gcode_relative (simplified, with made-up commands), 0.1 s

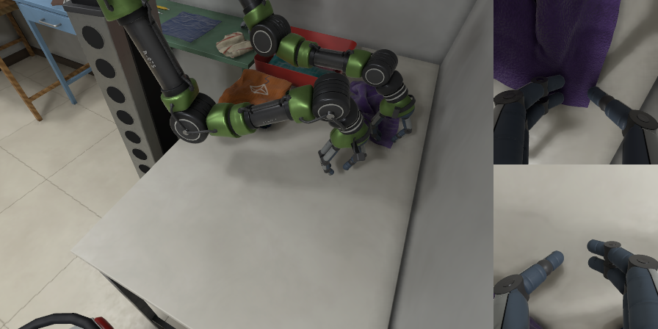R 590 -188 76, 0 0 -100, -91 -42 0, 28, tips 0 -23 145, 12 22 146, -12 22 147. L 730 36 21, 10 -1 -99, 99 -10 10, 28, tips 0 23 145, 12 -22 146, -12 -22 146. Base. Camera 509 -736 659, -20 62 -76, 95 30 0

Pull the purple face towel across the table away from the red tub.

T1 G91 G1 X0.0 Y0.0 Z0.0 A0.0 B0.0 C0.0 S28.6
T2 G91 G1 X-5.6 Y-8.0 Z0.1 A0.1 B0.0 C-0.7 S30.1
